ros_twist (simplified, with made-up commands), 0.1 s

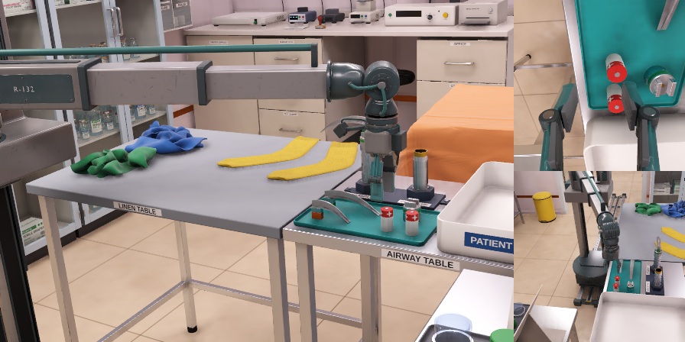R 884 359 104, 0 0 -100, 0 100 0, 48. Base. Camera 1406 -881 608, -53 79 -32, 84 53 -7

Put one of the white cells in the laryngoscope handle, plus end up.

twist: {linear: {x: 0.003, y: 0.012, z: -0.011}, angular: {x: 0.00, y: 0.00, z: 0.00}}
gripper: {position: 0.048}
cmd_vel: {linear: {x: 0.000, y: 0.000}, angular: {z: 0.00}}
